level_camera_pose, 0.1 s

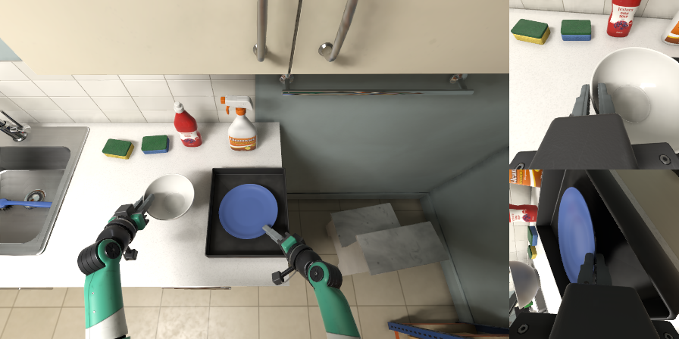R 41 769 177, -50 63 59, 41 78 -48, 3. L -323 690 254, 0 64 77, 99 -12 10, 11. Base. Head 0 63. Camera 1724, 0 89 45, 100 0 0
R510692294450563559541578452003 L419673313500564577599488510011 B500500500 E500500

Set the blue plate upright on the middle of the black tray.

R510695295451564559542577451026 L419672313500564577599488510000 E501500
